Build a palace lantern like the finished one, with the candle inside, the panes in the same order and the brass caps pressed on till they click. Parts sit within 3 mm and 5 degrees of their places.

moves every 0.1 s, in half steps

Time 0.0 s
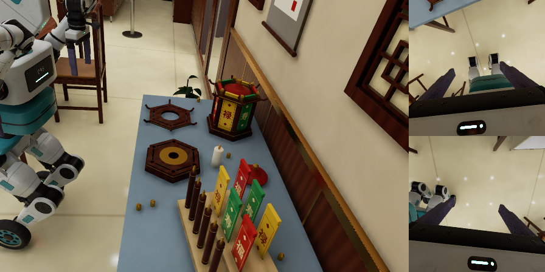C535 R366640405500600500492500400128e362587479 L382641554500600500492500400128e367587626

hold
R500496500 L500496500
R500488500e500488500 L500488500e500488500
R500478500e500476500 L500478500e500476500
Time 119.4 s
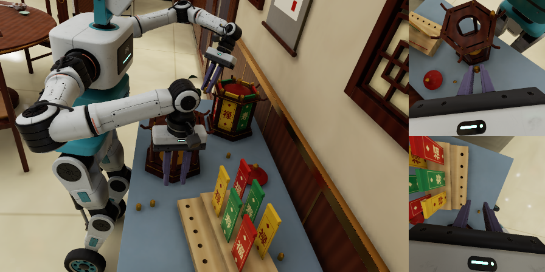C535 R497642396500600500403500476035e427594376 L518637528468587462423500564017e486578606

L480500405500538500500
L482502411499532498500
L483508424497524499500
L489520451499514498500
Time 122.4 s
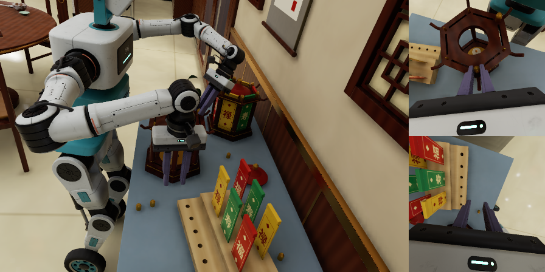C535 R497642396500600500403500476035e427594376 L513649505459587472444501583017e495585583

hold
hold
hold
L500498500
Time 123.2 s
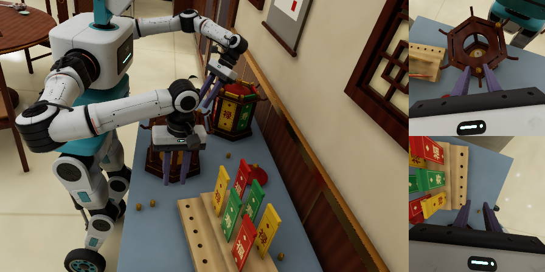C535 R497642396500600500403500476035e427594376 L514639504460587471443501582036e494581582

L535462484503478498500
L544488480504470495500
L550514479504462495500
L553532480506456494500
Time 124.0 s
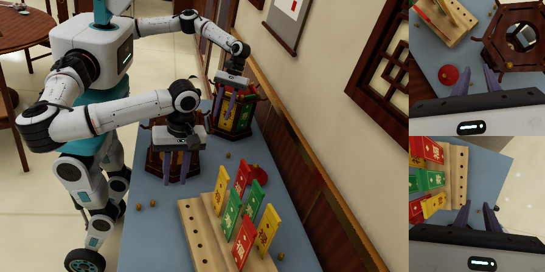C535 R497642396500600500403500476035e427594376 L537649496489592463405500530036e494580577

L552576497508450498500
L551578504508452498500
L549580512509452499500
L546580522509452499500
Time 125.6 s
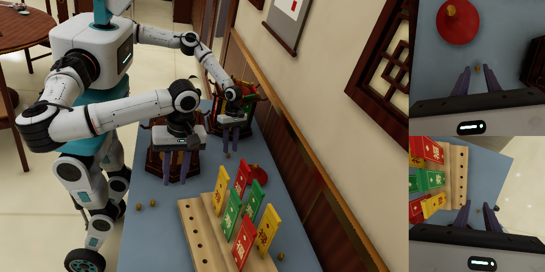C535 R497642396500600500403500476035e427594376 L556700510511597477410500456036e497601570

L499546498
L499532498
L500516500
hold
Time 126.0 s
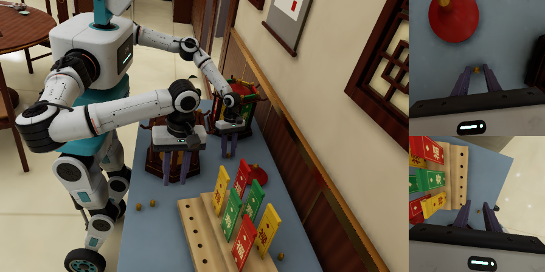C535 R497642396500600500403500476035e427594376 L556706510511597477410500456036e496607568

hold
hold
L500500500500500500464
hold
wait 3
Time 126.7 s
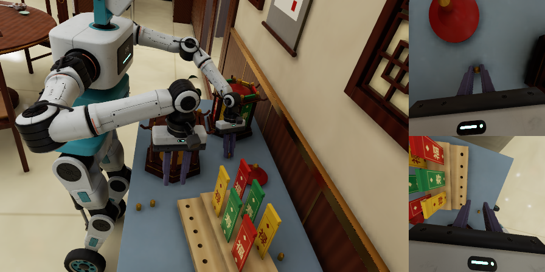C535 R497642396500600500403500476035e427594376 L556706510511597477410500456018e496607568

hold
L500480500
L500448500
L501414502
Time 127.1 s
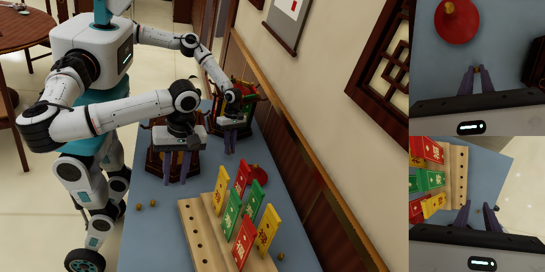C535 R497642396500600500403500476035e427594376 L556698510512597477410500456018e497603570

L498394501e499422514
L491386501e493418520
L479390501501504502500e488422523
L469394502501506502500e484426528
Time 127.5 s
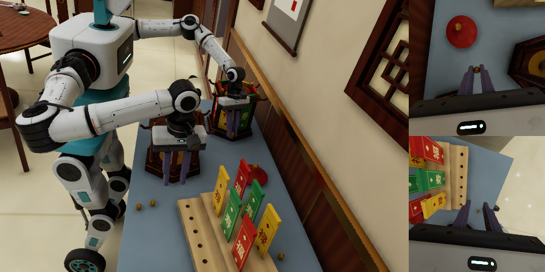C535 R497642396500600500403500476035e427594376 L553674510511597477409501458018e495585574

L463392504501508502500
L460390503498510501500
L460392503498510501500
L455408506501512502500
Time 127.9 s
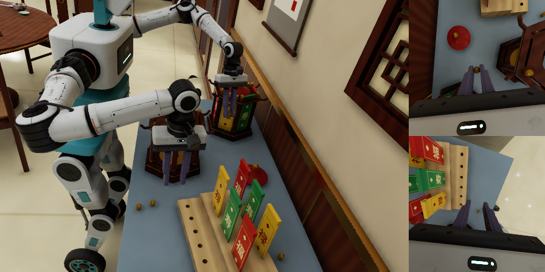C535 R497642396500600500403500476035e427594376 L544650511510597476407501464018e490570582

L445432505501516502500
L430456504501522502500
L412470508501528502500
L399480511500534500500
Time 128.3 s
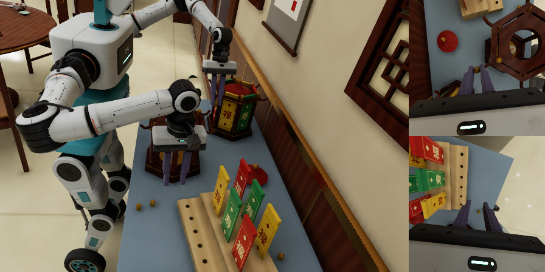C535 R497642396500600500403500476035e427594376 L527641513505597475402501482018e484561589

L396482509498536501500
L393486508499536503500
L391488509501536502500
L398494509501530502500
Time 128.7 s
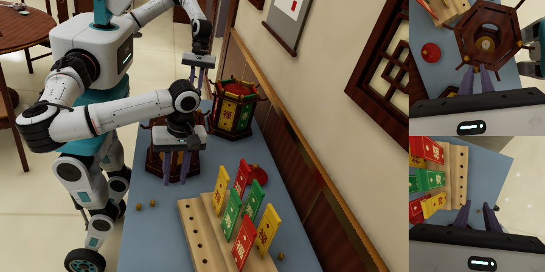C535 R497642396500600500403500476035e427594376 L504638515499597475400501508018e478557599

L410500510499522503500
L433512505499516503500
L460526503
L482526501501504502500
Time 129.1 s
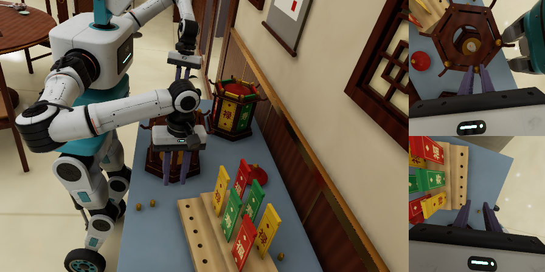C535 R497642396500600500403500476035e427594376 L491641516496597475402500518018e476556603

hold
hold
L500500500
hold
L500506500
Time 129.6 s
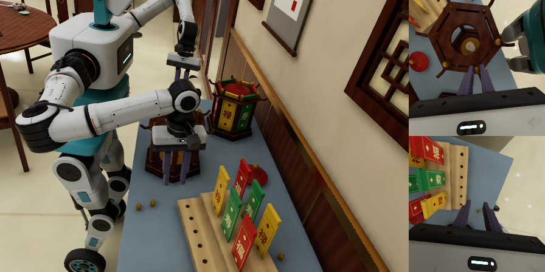C535 R497642396500600500403500476035e427594376 L491642516495597475402500518018e476557603

L501516497
L501522497
L502522499
L500522500
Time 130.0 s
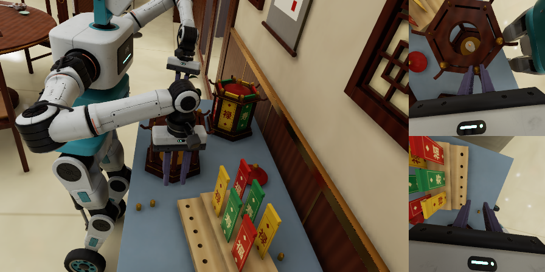C535 R497642396500600500403500476035e427594376 L491647515495597475402500518018e478558602

L499524498
L499526498
L499528498
L498530501500500500500
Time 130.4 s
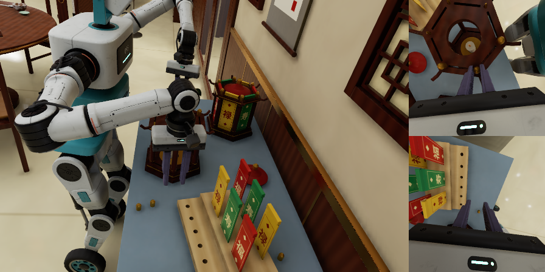C535 R496642396500600500403500476035e427594376 L491650515496596474402501518018e479559601

hold
L499518503
L498506504
L499502505
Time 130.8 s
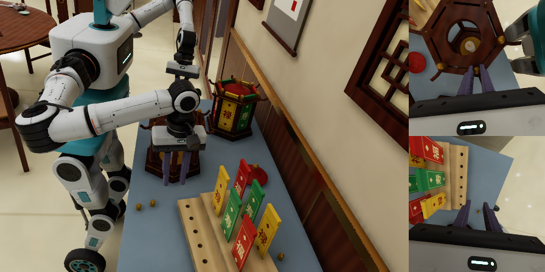C535 R497643396500600500403500476035e427594376 L491650515496596474402501518018e479560602

L499500503
hold
hold
hold
L501500502501500502517
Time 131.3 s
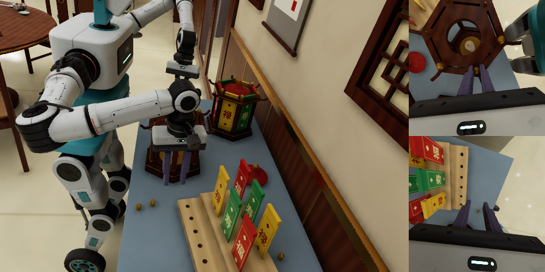C535 R497642396500600500403500476035e427594376 L491650515496596474402501518018e479559601

hold
hold
hold
hold
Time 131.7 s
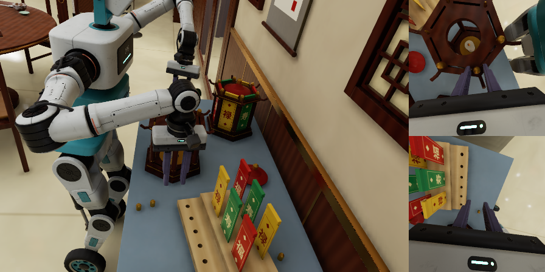C535 R497642396500600500403500476035e427594376 L491650515495597474402500518035e479560602

hold
R496516509500502500500 L499484498
R486544527500506500500 L499452498499500498500
R477570544500510500500 L501432506e473474514
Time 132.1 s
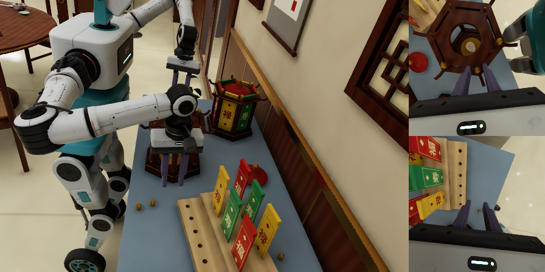C535 R495649400500600500402500479035e425595376 L491644515496596474402501518035e477558602

R473588556500514500500 L501434521502500499500
R473596560500516500500 L501446544511500498500
R471596561500518500500 L505462574520500498500
R470594560502520499500 L506472592526500496500
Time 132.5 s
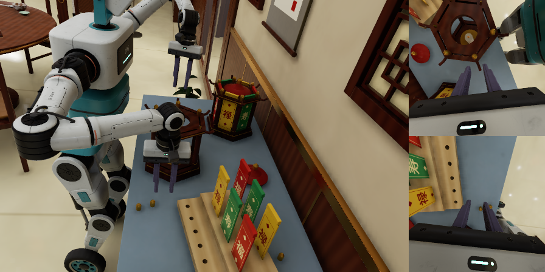C535 R488670413500600499400500492035e423599376 L492633527498599483402501518035e470553608

R471596561502520499500 L504476600527500495500
R471596561502518499500 L505480590526500496500
R472592559502516499500 L505484571518500499500
R476580549500512500500e534512506 L503490545511500498500
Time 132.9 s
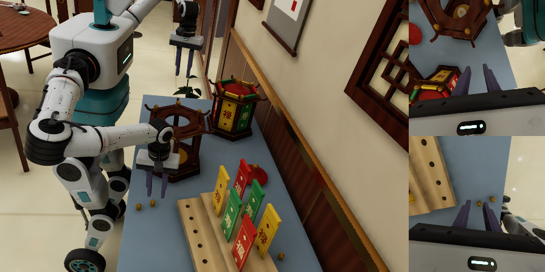C535 R482690425500600500400500505035e427602376 L493629545500600498402500518035e464552614

R482562536500508500500e529508506
R492538521 L500500504
R495516508
hold
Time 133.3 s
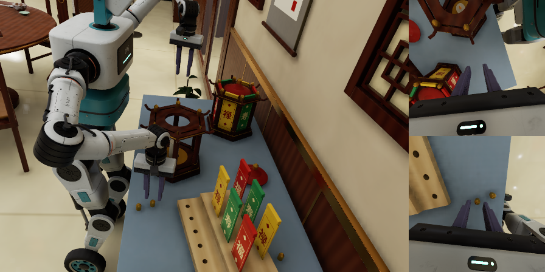C535 R480697429500600500400500508035e432604378 L493628546500600500402500518035e463552615

hold
R502500499
R502512499
R500536500
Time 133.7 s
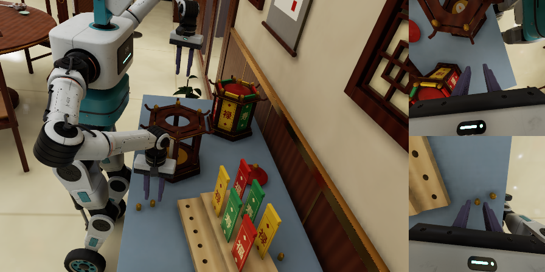C535 R480699429500600500400500508035e432604378 L493628546500600500402500518035e463552615

R500546500501502502500
R500538500
R500524500502500499500
hold
